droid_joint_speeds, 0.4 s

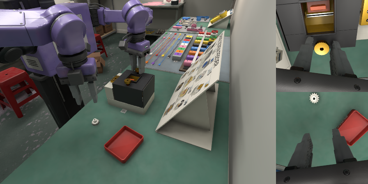R joints 145 61 45 123 -38 -98 137, 413 -253 951, 0 -1 -100, 84 55 0, 38. L joints 87 19 103 95 -45 -128 -165, 464 7 932, -1 0 -100, -96 27 1, 33. Torso joints 664. Base. Camera 729 -513 1244, -37 71 -60, 90 43 -5

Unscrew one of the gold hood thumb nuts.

[0.00, 0.00, 0.00, 0.00, 0.00, 0.00, 0.00, 0.59, 0.00, 0.00, 0.00, 0.00, 0.00, 0.01, 0.00, 0.65, 0.000, 0.000, 0.000, 0.000]
